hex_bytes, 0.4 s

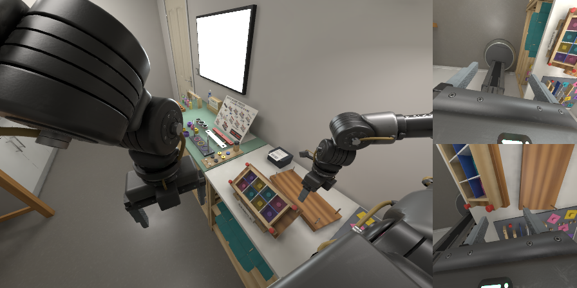R 356 490 330, 0 100 0, 85 0 53, 76. L -90 300 164, 0 100 0, 91 0 40, 110. Base. Camera 1584, 0 60 80, 100 0 0

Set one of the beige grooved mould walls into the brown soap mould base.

4A28A7A6D800800800B56800800800800800800000800800800
